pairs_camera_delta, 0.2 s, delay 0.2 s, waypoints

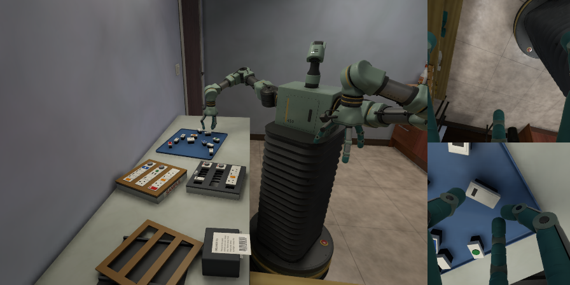R -16 -107 1607, 1 90 43, 99 -7 12, 33, tips 0 -51 148, 9 6 146, -10 6 147. L 432 17 800, 1 90 43, -70 -30 65, 142, tips 0 82 147, 71 -41 147, -71 -41 147. Base. Camera 658, -1 -90 -43

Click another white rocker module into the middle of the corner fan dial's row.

R: position x=+0 y=+4 z=+2 grip=+6 thumb thumb_x=+0 thumb_y=-9 thumb_z=-2 index index_x=+0 index_y=+0 index_z=+1 middle middle_x=+0 middle_y=+0 middle_z=+0 | L: position x=+0 y=+0 z=+0 rotation rx=+0.0 ry=+0.0 rz=+0.1 | base forward=+0 left=+0 turn_left=+0.0
